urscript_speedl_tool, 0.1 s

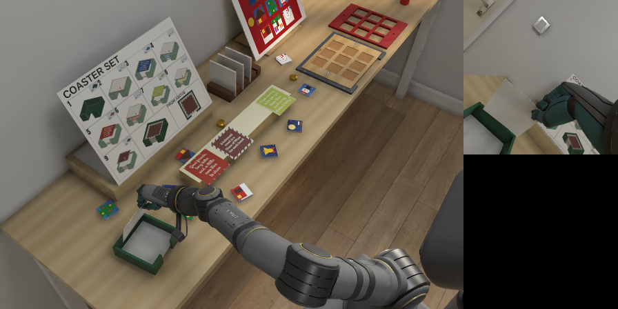R -219 950 646, -44 87 23, -77 -50 39, 0, tips 13 35 104, 17 42 105, 1 42 104. Base. Camera 1094, 0 76 65, 100 0 0

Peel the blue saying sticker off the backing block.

speedl(in_tool([0.006, -0.030, 0.054, -0.04, 0.04, -0.03]), a=5)
rq_move(255)
set_thumb([0.000, 0.000, 0.000])
set_index([0.000, 0.000, 0.000])
set_middle([0.000, 0.000, 0.000])
set_base([0.000, 0.000, 0.00])
